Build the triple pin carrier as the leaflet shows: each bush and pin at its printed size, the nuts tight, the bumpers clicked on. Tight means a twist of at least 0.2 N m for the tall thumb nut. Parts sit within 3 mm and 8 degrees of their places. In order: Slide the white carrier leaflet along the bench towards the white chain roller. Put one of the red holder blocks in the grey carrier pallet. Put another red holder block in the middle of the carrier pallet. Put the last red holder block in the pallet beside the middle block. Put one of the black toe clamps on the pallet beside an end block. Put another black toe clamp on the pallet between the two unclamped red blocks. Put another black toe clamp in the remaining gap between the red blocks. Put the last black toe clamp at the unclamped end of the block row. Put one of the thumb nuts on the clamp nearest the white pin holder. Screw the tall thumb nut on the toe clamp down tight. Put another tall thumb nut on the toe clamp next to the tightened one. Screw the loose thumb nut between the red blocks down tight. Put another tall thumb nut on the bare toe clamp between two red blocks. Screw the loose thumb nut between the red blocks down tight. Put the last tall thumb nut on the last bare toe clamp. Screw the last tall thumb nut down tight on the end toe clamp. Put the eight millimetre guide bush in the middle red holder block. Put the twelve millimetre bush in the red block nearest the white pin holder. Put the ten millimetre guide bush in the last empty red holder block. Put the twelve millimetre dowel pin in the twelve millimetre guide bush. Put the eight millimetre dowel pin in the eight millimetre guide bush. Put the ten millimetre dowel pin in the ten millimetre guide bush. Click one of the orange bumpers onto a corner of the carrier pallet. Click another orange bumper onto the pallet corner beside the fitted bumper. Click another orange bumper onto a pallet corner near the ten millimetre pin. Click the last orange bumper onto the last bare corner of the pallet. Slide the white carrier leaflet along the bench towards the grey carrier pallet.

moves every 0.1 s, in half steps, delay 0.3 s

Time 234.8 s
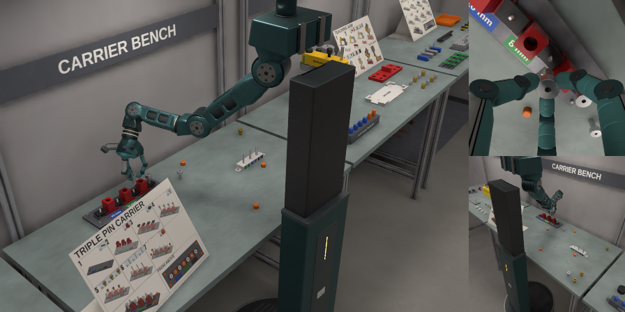C531 R398761653501600499536500593021t500482652i517510652m485509652e470701645

hold
hold
hold
hold
hold
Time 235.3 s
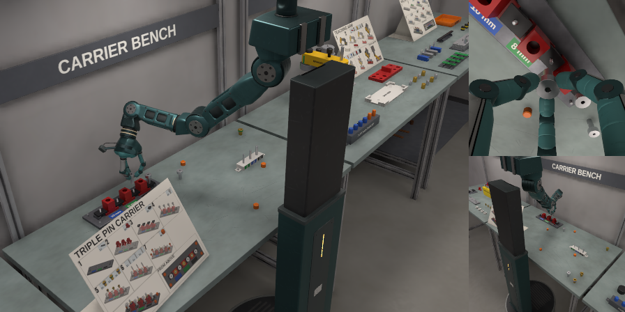C531 R399759652500600500536500593021t500482652i517510652m485509652e467702647

hold
hold
R500510506
R497520509
R497514506
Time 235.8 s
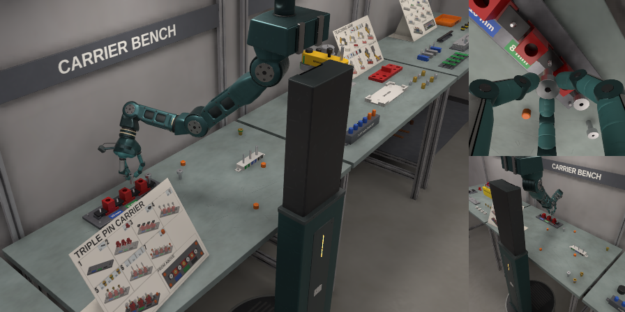C531 R398760652500600500536500593021t500482652i517510652m485509652e467702647

hold
hold
Rt500512494m516491491
hold
hold
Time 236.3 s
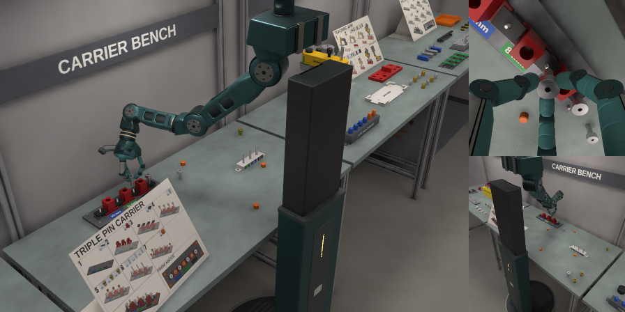C531 R398762653500600500536500593021t500482652i517510652m485509652e466701647

hold
hold
R503512500
R504524501497502500500
R504524501
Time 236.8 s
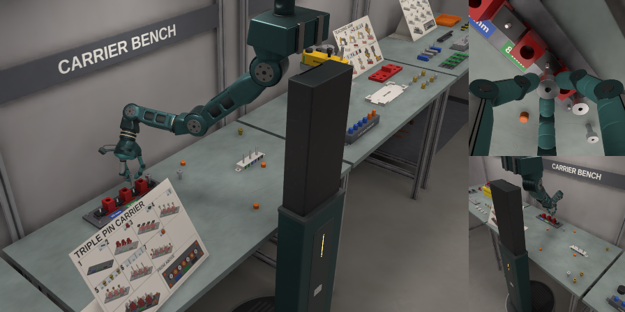C531 R398762653500600500536500593021t500482652i517510652m485509652e466701647

R500516500500500500500
R500514500
R499512501
R500508500
R500502500
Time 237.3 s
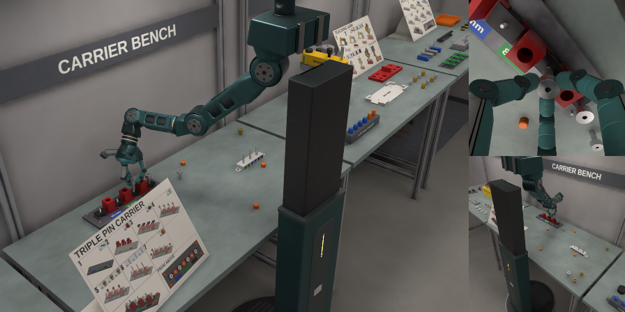C531 R398767653500600499536501593021t500482652i517510652m485509652e466701648

R500504500
R500506500
R500504500
hold
hold
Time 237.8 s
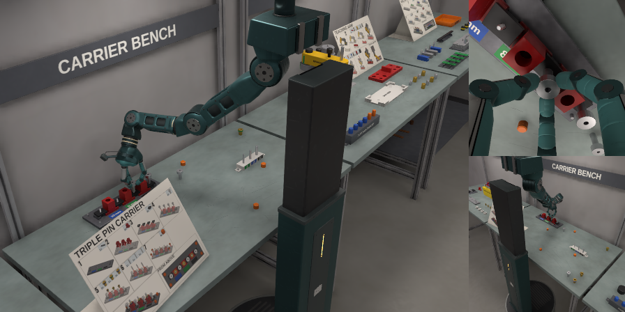C531 R398770653500600499536501593021t500482652i517510652m485509652e466700648

R500502500500548500500
R500502500500594500500
R500502500500610500500
R500502500500612500500t500509496i488493494m513493494
R500502500500610500500t500503499i496497498m504498498
R500502500501602501500t500499500i501500500m499500500
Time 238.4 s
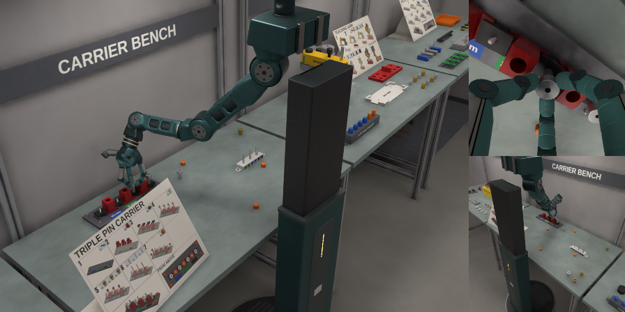C531 R398770653500600499566501575021t500482652i517510652m484509652e472707645

R500500500501568501500t500499500m499501500
R500498500t500501500m501500500
R500490500501470499500t500500499m500500499
R501480501501424499500t500499500i501500500
R500478503500400500500t500505498i494497497m507496497
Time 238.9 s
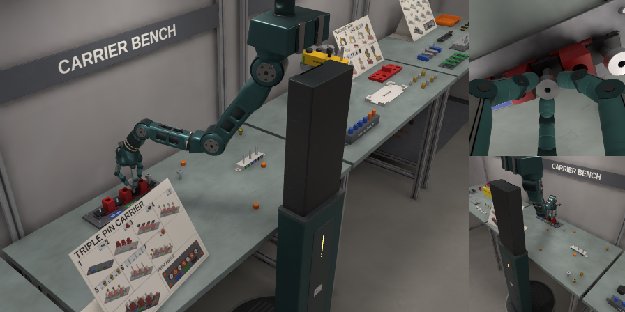C531 R398770653499600499600501494024t500480652i519511652m483510653e480715637

R500486503500390500500t500510496i488493494m513493494
R499492501500386500500t500513495i484491492m516491492
R497496500497386500500t500498502i503502503m497502503
R499498499497418500500t500493504i508504505m493504505
R499498499497462500500t500498501i501500501m500500501
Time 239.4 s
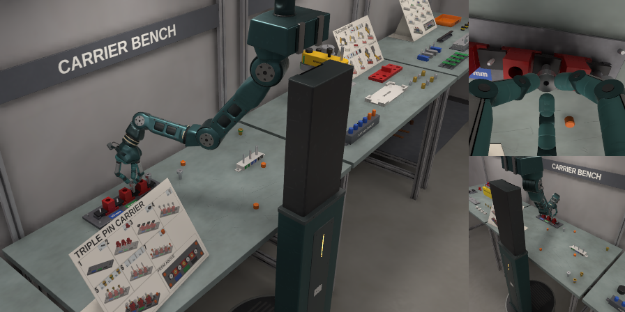C531 R399766654500600501575499566007t500487649i511506648m491505648e472708644

Rt500500501i500500501m497501501
Rt500502499i497499499m502499499
Rt500506498i493496497m507496497
Rt500500501i501501502m498501502
Rt500501500i499500500m501500500
